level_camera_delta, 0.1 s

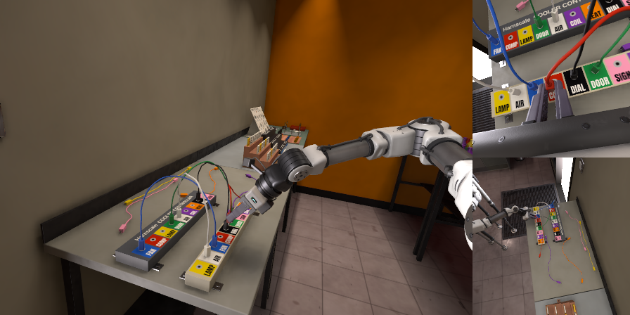R 18 343 619, -61 77 18, 37 7 93, 12. Base. Camera 449, 2 27 96, 100 -8 0

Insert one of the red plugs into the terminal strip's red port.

R483524506508496498497 B500500500
